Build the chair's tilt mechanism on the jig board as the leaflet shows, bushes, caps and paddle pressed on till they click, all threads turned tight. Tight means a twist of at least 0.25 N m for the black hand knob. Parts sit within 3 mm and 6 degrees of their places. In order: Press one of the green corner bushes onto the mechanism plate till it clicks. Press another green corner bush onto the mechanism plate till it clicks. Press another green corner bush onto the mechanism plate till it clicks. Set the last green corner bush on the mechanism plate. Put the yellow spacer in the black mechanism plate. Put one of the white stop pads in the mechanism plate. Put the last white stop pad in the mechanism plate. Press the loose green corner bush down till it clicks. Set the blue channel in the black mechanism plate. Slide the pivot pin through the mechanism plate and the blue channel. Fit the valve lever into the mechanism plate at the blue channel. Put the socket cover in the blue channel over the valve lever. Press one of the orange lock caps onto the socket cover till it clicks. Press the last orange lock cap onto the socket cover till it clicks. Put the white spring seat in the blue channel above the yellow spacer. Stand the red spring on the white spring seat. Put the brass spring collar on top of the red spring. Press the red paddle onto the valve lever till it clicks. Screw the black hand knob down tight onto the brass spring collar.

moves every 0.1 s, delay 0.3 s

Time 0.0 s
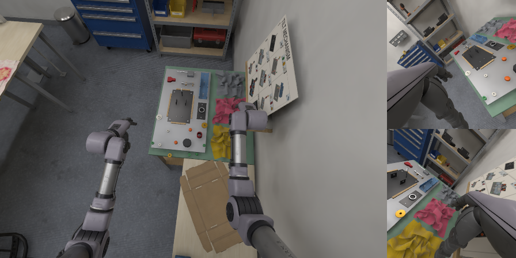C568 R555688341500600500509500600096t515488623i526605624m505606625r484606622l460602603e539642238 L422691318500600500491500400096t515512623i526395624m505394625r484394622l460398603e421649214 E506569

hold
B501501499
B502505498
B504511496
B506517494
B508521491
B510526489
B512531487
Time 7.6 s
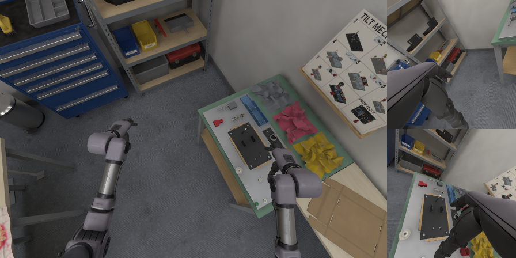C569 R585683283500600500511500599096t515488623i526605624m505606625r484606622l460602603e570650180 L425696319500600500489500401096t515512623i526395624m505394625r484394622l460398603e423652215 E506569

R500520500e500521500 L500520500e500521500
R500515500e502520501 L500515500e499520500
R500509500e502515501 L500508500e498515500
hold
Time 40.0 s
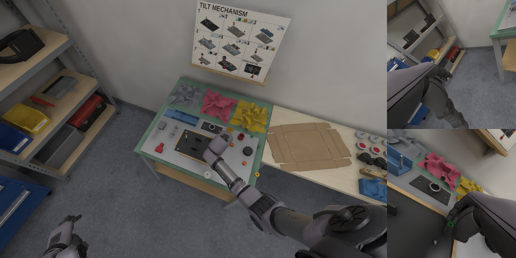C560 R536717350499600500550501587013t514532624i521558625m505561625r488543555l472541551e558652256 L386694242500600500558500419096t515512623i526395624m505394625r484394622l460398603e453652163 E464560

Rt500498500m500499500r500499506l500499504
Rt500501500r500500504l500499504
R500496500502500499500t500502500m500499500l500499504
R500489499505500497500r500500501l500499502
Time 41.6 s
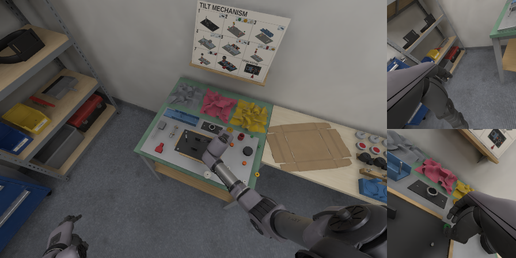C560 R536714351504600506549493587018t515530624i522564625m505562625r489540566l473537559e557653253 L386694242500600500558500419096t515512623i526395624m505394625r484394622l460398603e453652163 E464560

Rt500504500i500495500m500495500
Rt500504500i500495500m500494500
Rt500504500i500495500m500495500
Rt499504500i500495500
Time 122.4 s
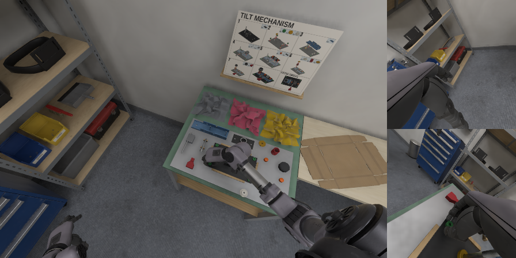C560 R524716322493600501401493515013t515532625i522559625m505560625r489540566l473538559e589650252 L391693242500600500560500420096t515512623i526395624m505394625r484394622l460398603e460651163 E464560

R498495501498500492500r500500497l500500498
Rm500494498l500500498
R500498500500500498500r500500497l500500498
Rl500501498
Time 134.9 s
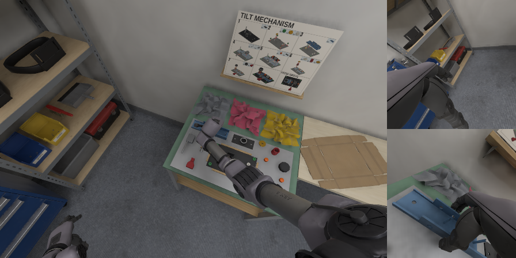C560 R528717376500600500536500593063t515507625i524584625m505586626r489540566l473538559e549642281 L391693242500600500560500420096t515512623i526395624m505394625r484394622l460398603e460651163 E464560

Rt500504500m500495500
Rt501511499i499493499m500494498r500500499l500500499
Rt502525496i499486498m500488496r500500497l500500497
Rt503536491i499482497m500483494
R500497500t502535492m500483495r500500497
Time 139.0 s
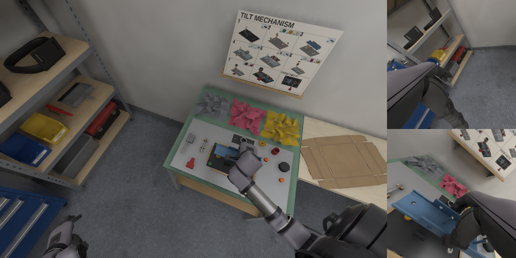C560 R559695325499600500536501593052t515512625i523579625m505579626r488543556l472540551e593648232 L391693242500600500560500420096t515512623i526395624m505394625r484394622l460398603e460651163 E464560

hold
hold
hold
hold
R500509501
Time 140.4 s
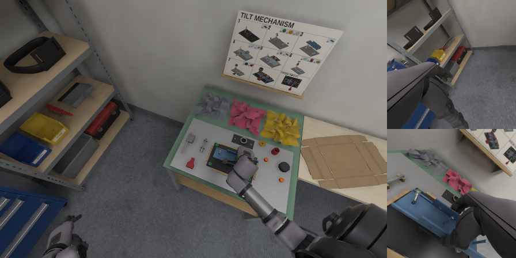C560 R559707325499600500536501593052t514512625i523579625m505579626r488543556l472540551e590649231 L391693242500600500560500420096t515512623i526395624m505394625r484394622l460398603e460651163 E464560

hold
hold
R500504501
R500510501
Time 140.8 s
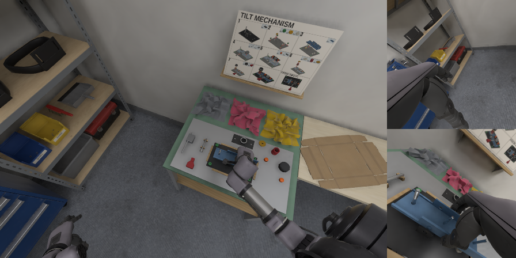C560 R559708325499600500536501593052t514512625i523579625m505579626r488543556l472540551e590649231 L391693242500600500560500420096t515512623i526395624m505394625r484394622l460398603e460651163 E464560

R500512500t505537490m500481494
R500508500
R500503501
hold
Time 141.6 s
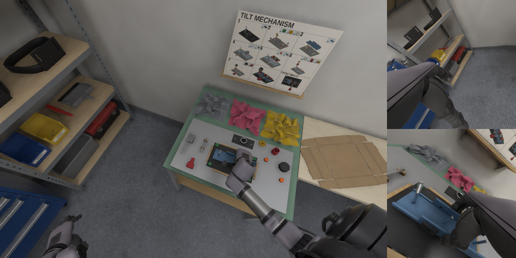C560 R559713325499600500536500593052t516512624i523579625m505579625r488543556l472540551e589650231 L391693242500600500560500420096t515512623i526395624m505394625r484394622l460398603e460651163 E464560

Ri500501500m500501500
Ri500501500
Rt500501500i500501500m500501500
R500500500t501500500i500501500m500501500
Rt500496500i500505500m500505500
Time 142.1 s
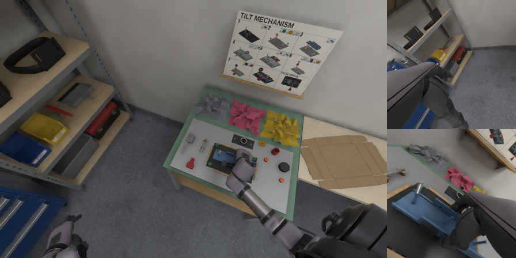C560 R559713325499600500536500593056t515509624i524580625m505580626r488543556l472540551e589650231 L391693242500600500560500420096t515512623i526395624m505394625r484394622l460398603e460651163 E464560

Rt500493500i501509500m500509500r500498505l500499504
Rt500493500i501509500m500509500r500497506
Rt500497500i500504500m500504500r500498508l500499504
Rr500499506l500499504
Rt500501500l500499504
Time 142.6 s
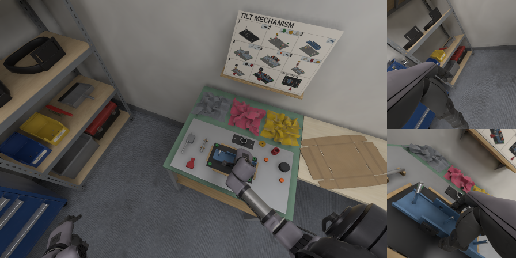C560 R559713325499600500536501593067t515505624i524587626m505587626r488541558l472539553e589650231 L391693242500600500560500420096t515512623i526395624m505394625r484394622l460398603e460651163 E464560

Rr500500502l500499504
Rt499501500
hold
hold
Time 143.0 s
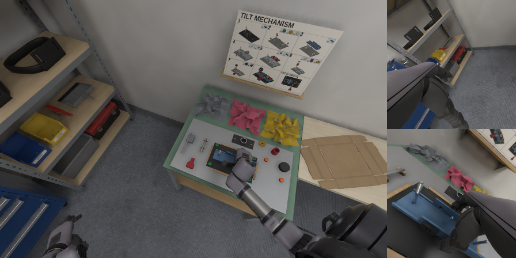C560 R559713325499600500536501593071t516503624i524590626m505589626r489540565l473538558e589650231 L391693242500600500560500420096t515512623i526395624m505394625r484394622l460398603e460651163 E464560

R500484500t500503500i500497500m500497500
R499466500t500507500i499494500m500493500
R497454500500497500500t500510500i499491500m500490500
R493452499500493500500t500511500i499490500m500489500
R483464497499482500500t500511500i499489500m500489500
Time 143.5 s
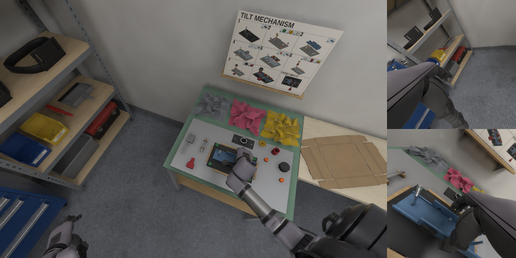C560 R559708325499600500536500593068t515505624i524588626m505588626r489540566l473538560e589649231 L391693242500600500560500420096t515512623i526395624m505394625r484394622l460398603e460651163 E464560

R473479497499471499500t500510500i499489500m500494500
R468494498500466500500t500508500i500495500m500494500
R467503499500465501500t500503500i500496500m500496500
R469507501500465501500t500499500m500498500
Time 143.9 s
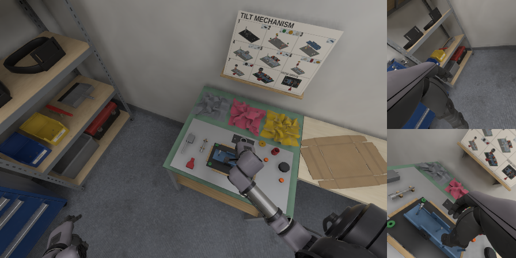C560 R553691324499600499517501598042t515518625i523576626m505575626r489540566l473538560e592648230 L391693242500600500560500420096t515512623i526395624m505394625r484394622l460398603e460651163 E464560

R469509503500465500500t501507498i499494499m500495498r500500499l500500499
R471510506500466500500t500501500i500499500m500499500r500500501l500499500
R471510509500466501500t500505499i500497499m500497499r500501500l500500499
R472509512500465501500t500498501i500502501m500501501r500500501l500500501
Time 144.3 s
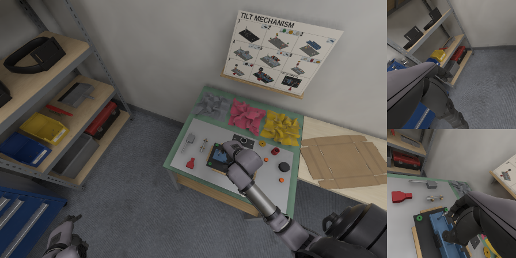C560 R540692324500600499466501594033t515522625i523570626m505570626r489540566l473538560e590649231 L391693242500600500560500420096t515512623i526395624m505394625r484394622l460398603e460651163 E464560

R474509514500466501500i500501500m500501500
R475510517500466501500i500502500
R475511519499465501500
R476514521499466500500
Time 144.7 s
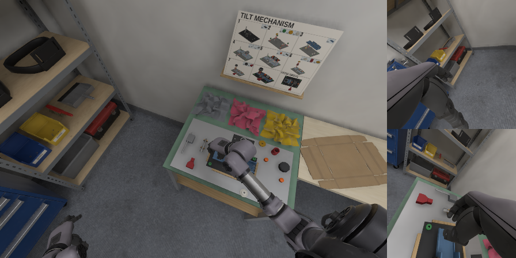C560 R527696328501600500424500565028t515525624i522568625m505568625r489540566l473538559e588650242 L391693242500600500560500420096t515512623i526395624m505394625r484394622l460398603e460651163 E464560

R477517522500467500500
R483521517500475501500
R491522509500486501500
R497516503500493500500
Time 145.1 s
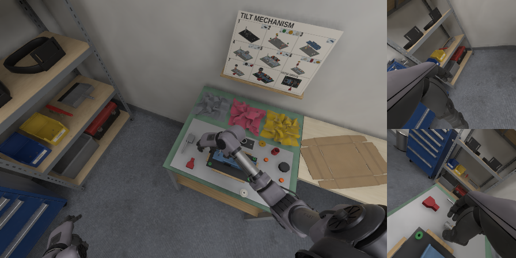C560 R516702336501600500402501519030t515524625i522569625m505569625r489540566l473538560e581650260 L391693242500600500560500420096t515512623i526395624m505394625r484394622l460398603e460651163 E464560

hold
hold
hold
hold
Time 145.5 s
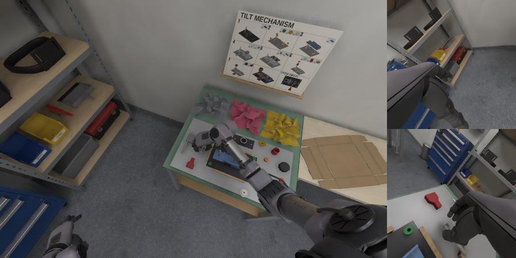C560 R513709339500600500400500499030t515524625i522569625m505569625r489540566l473538560e571648271 L391693242500600500560500420096t515512623i526395624m505394625r484394622l460398603e460651163 E464560

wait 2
R499509500
R499517500
R499517500
R500512500
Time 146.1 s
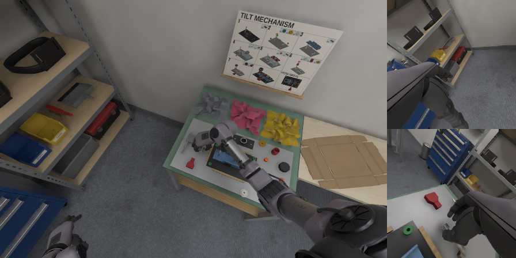C560 R513709339500600500400500499030t515524625i522569625m505569625r489540566l473538560e571648271 L391693242500600500560500420096t515512623i526395624m505394625r484394622l460398603e460651163 E464560

R500507500
hold
hold
hold
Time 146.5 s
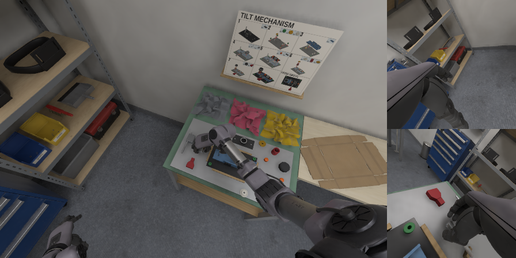C560 R512716339500600500400500499030t515524625i522569625m505569625r489540566l473538560e569648272 L391693242500600500560500420096t515512623i526395624m505394625r484394622l460398603e460651163 E464560

Rt500505500i500497500m500497500
Rt500508500i499494500m500493500
Rt500511500i499491500m500490500
Rt500505500i499490500m500495500
Rt500505500i500495500m500495500
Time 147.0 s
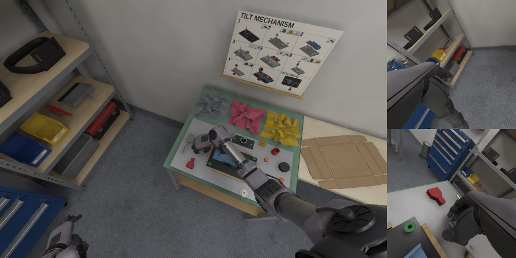C560 R512716339500600500400500499029t515525625i522569625m505569625r489540566l473538560e568648272 L391693242500600500560500420096t515512623i526395624m505394625r484394622l460398603e460651163 E464560

Rt500501500i500499500m500499500
Rt502523491i499492496m500489495r500500498l500500498
Rt505540479i499482492m500480489r500500497
R501494495t506541475i498481491m500478487l500500497
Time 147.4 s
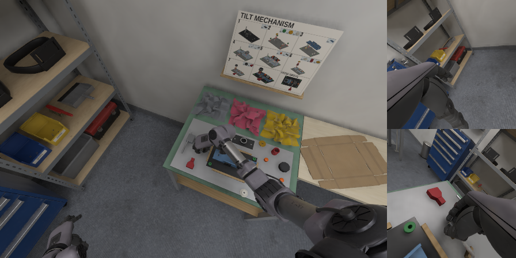C560 R512716339500600500400500499012t515533625i521559625m505562626r489540566l473538560e568648272 L391693242500600500560500420096t515512623i526395624m505394625r484394622l460398603e460651163 E464560

R501484487501500500500t505537479i499486494m500476486r500500497
R503482473t503528486i499493497m500476488r500500497l500500498
R506488457501499499500t502517493i500497499m500475488l500500498
R512493449502499499500t503520491i500496498m500476488r500500497l500500498
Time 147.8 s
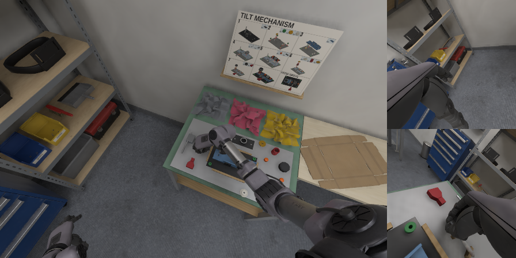C560 R512715339500600500400500499002t516540623i521552622m505563626r489540564l473538558e569649271 L391693242500600500560500420096t515512623i526395624m505394625r484394622l460398603e460651163 E464560

R518494448502499499500t503521490i500495498m500477488l500500498
R525495453502499499500t502520491i500497499m500478489r500501497l500500498
R532495457502499499500t501518492i500498499r500501497l500501498
R537496462502499499500t501516493i500499499m500479490l500501498
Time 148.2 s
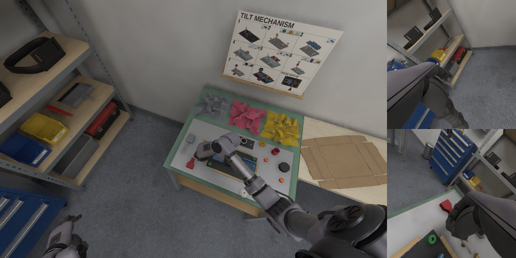C560 R516709322501600503400501498000t516542622i521548621m505565627r489540561l473538555e578652255 L391693242500600500560500420096t515512623i526395624m505394625r484394622l460398603e460651163 E464560

R539499468502499499500t501515494m500480490r500501498l500501498
R532507477t501514494i500500499m500479489
R517518488t501515494m500476487r500502499l500501499
R506519496t501517493i500499500m500475487
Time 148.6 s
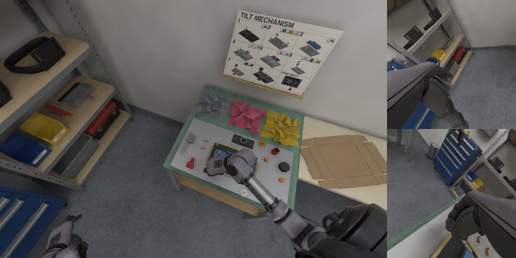C560 R529707304502600506400503497000t516541622i521548621m505565627r488541557l473538553e594648237 L391693242500600500560500420096t515512623i526395624m505394625r484394622l460398603e460651163 E464560

Rt502520491i500497500m500474486l500501499
R500502500t502519492i500499500l500501499
Rt501513495i500502501m500478489
Rt500511496i500503501m500482491
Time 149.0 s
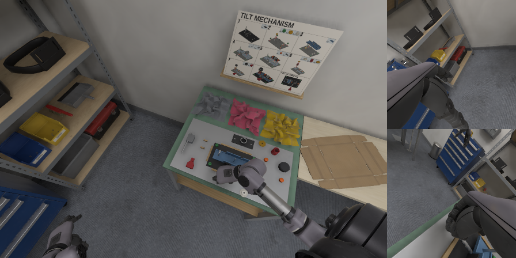C560 R538713298503600507400503497000t516541622i521548620m505565627r488543556l472539551e604644232 L391693242500600500560500420096t515512623i526395624m505394625r484394622l460398603e460651163 E464560

R500500500t500510497i500504502m500481491
Rm500480490
Rt500511496
Ri500500499m500484491
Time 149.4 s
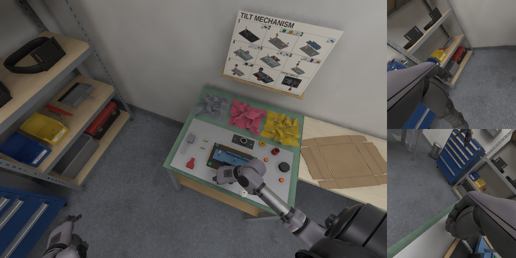C560 R538713298503600507400503497001t516540623i521547621m505564627r488543556l472540550e603644232 L391693242500600500560500420096t515512623i526395624m505394625r484394622l460398603e460651163 E464560

R500500500501500500500t499512495m500485492
Rm500486493
Rt499518493i500499500m500484492
R501499502t500524490i500496499m500482490
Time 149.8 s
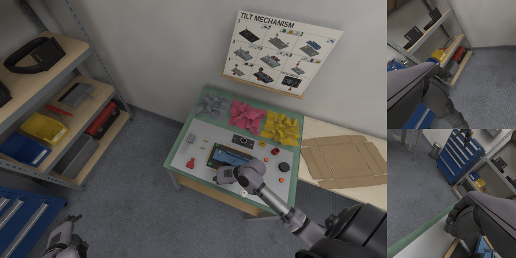C560 R538713298503600507400503497004t517537624i521551622m505561625r488543556l472540550e603644232 L391693242500600500560500420096t515512623i526395624m505394625r484394622l460398603e460651163 E464560

R502498505502500499500t500527488i500494498m500480489
R503498506t500527488m500479489
R502499504
R502500503t500525489i500498499
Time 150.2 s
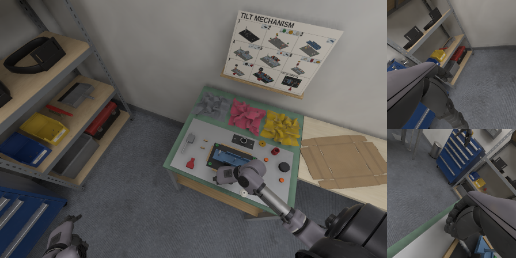C560 R539713298503600508400503497003t517537624i521550621m505561625r488543556l472540550e604644232 L391693242500600500560500420096t515512623i526395624m505394625r484394622l460398603e460651163 E464560

R502500506t500524490m500480490
R502500507t499523490
R502499506t498519492i500498499m500481490
Rt498516493i500498499m500481490
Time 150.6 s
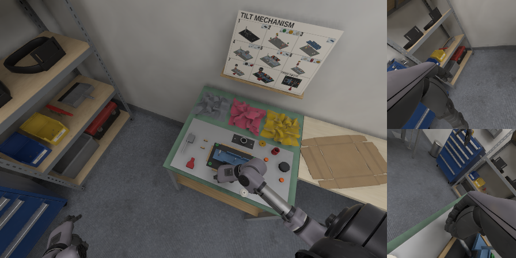C560 R539713299504599509400504497002t517538624i521548621m505562626r488543556l472540550e604644233 L391693242500600500560500420096t515512623i526395624m505394625r484394622l460398603e460651163 E464560

Rt498514494i500499499m500482491
Rt497513495i500499500
R501499503t497515494m500479489
R498499497t498518493i500496499m500478488
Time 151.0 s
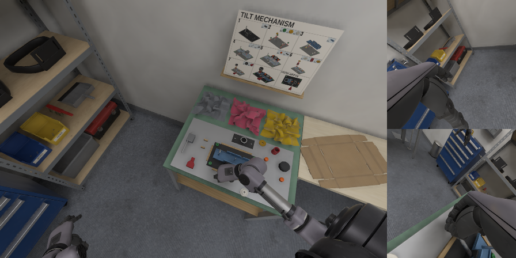C560 R540713300503600509400504497002t517539623i521550621m505563626r488543556l472540550e605644234 L391693241500600500560500420096t515512623i526395624m505394625r484394622l460398603e460651164 E464560

R497500495t498519492
Rt498519492i500499499m500479489
R500500498500501500500t498518493m500481491
hold
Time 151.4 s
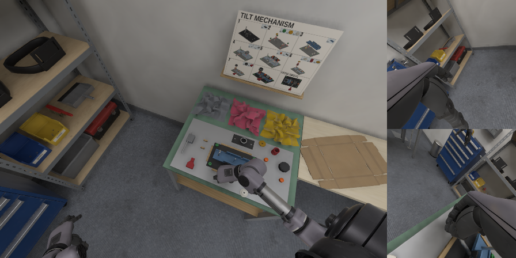C560 R539713299504599510400504497002t516538624i521548621m505562626r488543556l472540550e604644233 L391693242500600500560500420096t515512623i526395624m505394625r484394622l460398603e460651163 E464560

Rt499517493i500501500m500480489
hold
hold
Rt499519493i500499500m500479489
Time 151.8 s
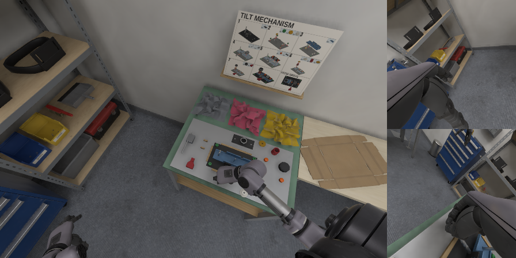C560 R539713298504599510400504497002t515538624i521548621m505563626r488543556l472540550e603644231 L391693242500600500560500420096t515512623i526395624m505394625r484394622l460398603e460651163 E464560

Rt500522491i500497499m500478488
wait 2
R500500502502503499500t500520491i500500501
R501500504503506499500t500519492m500479489
R501500503502505499500
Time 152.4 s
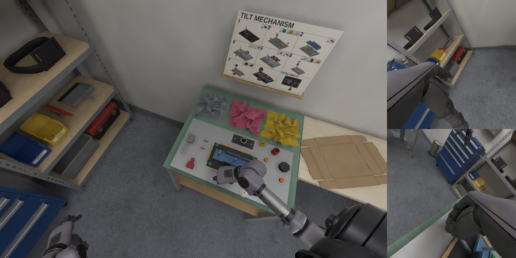C560 R539713298504599510400504497002t515538624i521547620m505562626r488543556l472540550e603644231 L391693242500600500560500420096t515512623i526395624m505394625r484394622l460398603e460651163 E464560

R502500503t499518493m500481490
R502500505t499516494i500501500
R503499507t499515495m500482491
hold
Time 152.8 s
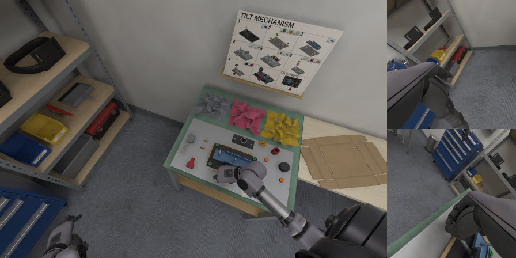C560 R539713299505599512400505503002t515538624i520547621m505562626r488543556l472540550e602644229 L391693242500600500560500420096t515512623i526395624m505394625r484394622l460398603e460651163 E464560

Rm500480490
hold
Rt499513495m500481491
R502499506
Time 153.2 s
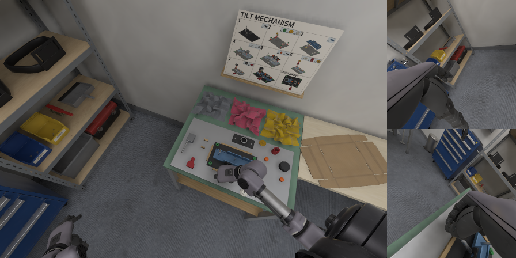C560 R540713300505599511400505504002t515538624i521548621m505563626r488543556l472540550e603644231 L391693241500600500560500420096t515512623i526395624m505394625r484394622l460398603e460651164 E464560

R500499500
R498500495m500480490
R498500495
R498500496
Rt499516494m500481490
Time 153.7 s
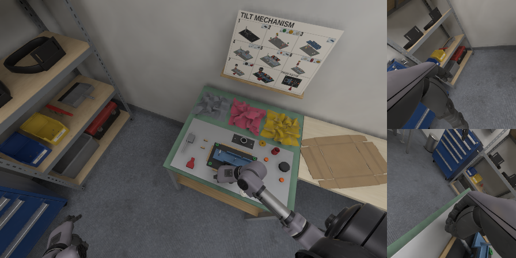C560 R539713299506599512400505504002t515538624i521548621m505562626r488543556l472540550e603644230 L391693242500600500560500420096t515512623i526395624m505394625r484394622l460398603e460651163 E464560

hold
hold
hold
hold
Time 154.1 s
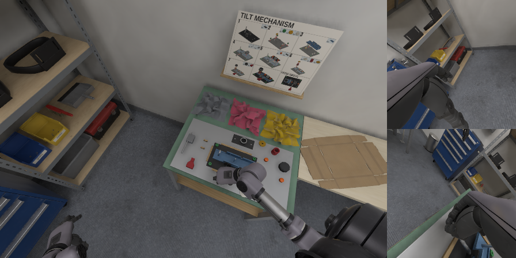C560 R539713298506599512400505504003t515537624i521548621m505562626r488543556l472540550e601644227 L391693242500600500560500420096t515512623i526395624m505394625r484394622l460398603e460651163 E464560

R502500503500499500500
R503499506500498500500
R502499506
R501500503
R501500505i500499499
R503499507500500500500
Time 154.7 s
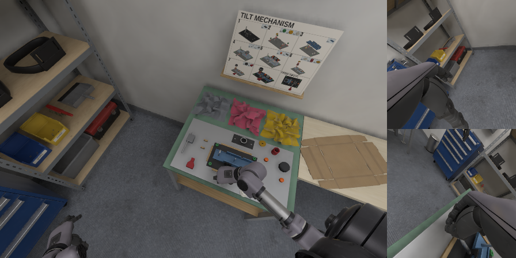C560 R539713299506599512400505502003t515537624i521548621m505562626r488543556l472540550e603644229 L391693242500600500560500420096t515512623i526395624m505394625r484394622l460398603e460651163 E464560

hold
Rt499517494i500497499m500479489
Rt499519493i500496498m500478488
R501499506501500500500t499519492
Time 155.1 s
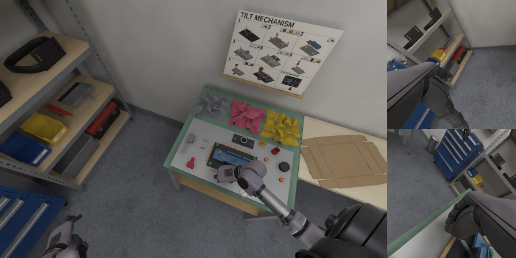C560 R539713299505599511400505502002t516538624i521549621m505562626r488543556l472540550e603644231 L391693242500600500560500420096t515512623i526395624m505394625r484394622l460398603e460651164 E464560

Rt498518493m500479488
R500499500t498517493m500480489
R498499495
R498500495i500498499
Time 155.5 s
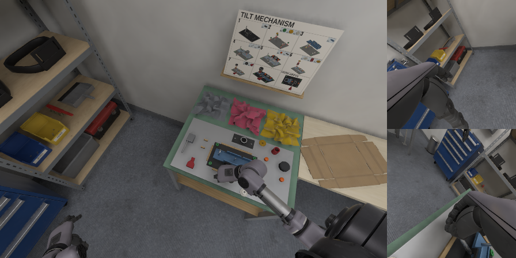C560 R540713300505599511400505502002t516538624i521549621m505562626r488543556l472540550e604644232 L391693241500600500560500420096t515512623i526395624m505394625r484394622l460398603e460651164 E464560

hold
Rt500519493i500501501m500479489
R500500500
hold
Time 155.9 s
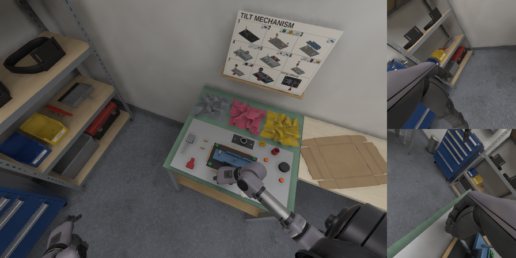C560 R539713298505599512400505502001t515537624i520546620m505562625r488543556l472540550e602644229 L391693242500600500560500420096t515512623i526395624m505394625r484394622l460398603e460651163 E464560

hold
Rt499517494m500481490
Rt499516494m500482490
Ri500501500
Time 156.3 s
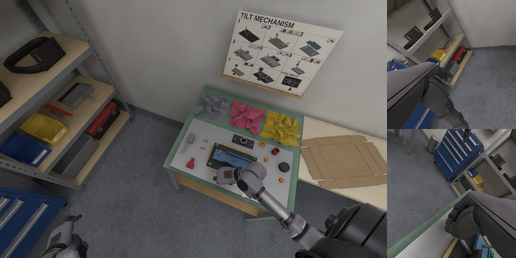C560 R539713298505599512400505502002t515537624i520547621m505562625r488543556l472540550e602644228 L391693242500600500560500420096t515512623i526395624m505394625r484394622l460398603e460651163 E464560

Rt500516494m500481490
hold
R501499502502502499500
R501499505504504498500t500518493i500499499m500480489
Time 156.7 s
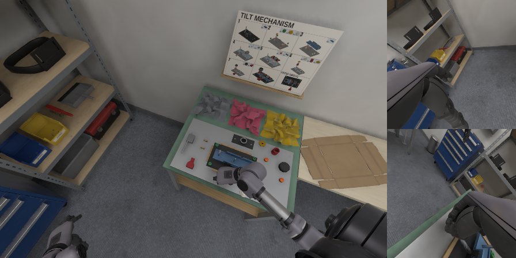C560 R539713298505599512400505502002t515537624i521547621m505562625r488543556l472540550e602644228 L391693242500600500560500420096t515512623i526395624m505394625r484394622l460398603e460651163 E464560

R501500504504503499500
R501500503
R502499504t500520492i500498500m500479489
R503499507t500521491m500478488
